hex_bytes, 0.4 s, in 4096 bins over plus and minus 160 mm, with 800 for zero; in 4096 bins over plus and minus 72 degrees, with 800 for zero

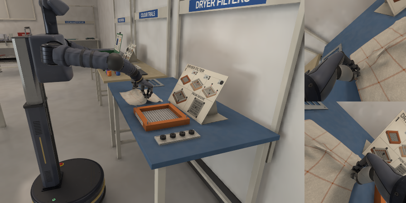R -39 482 1373, 1 100 0, 92 -1 39, 0, tips 15 36 124, 21 50 126, 4 50 125, -13 47 122, -28 49 109. L -134 482 1597, 1 100 0, -92 1 -39, 0, tips 16 -37 125, 23 -50 126, 4 -48 125, -12 -46 122, -27 -49 109. Base. Camera 1388, 0 36 93, 100 0 0

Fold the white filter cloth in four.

8288134DA777806851FFF8008008008008008008008008008008008008008008008257554C188680184EFFF800800800800800800800800800800800800800800800800800800
